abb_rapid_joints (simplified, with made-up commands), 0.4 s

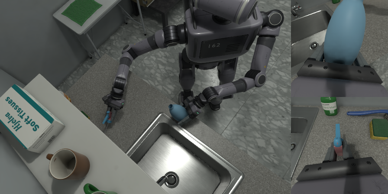R joints -22 57 42 108 -141 67 23, 407 -642 77, 64 -44 -63, -51 -86 9, 23. L joints 54 -13 -66 76 -141 48 -11, 442 -267 56, 32 -80 -50, -94 -21 -27, 76. Torso joints 381. Camera 793 -303 1126, -42 -11 -90, 6 99 -15
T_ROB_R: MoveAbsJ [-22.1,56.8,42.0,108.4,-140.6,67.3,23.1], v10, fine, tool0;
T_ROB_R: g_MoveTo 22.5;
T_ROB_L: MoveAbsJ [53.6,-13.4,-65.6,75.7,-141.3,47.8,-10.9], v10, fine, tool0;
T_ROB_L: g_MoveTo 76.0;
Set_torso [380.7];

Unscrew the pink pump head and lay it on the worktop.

T_ROB_R: MoveAbsJ [-24.9,50.5,40.1,109.9,-145.1,63.0,22.7], v150, fine, tool0;
T_ROB_R: g_MoveTo 20.1;
T_ROB_L: g_MoveTo 69.1;
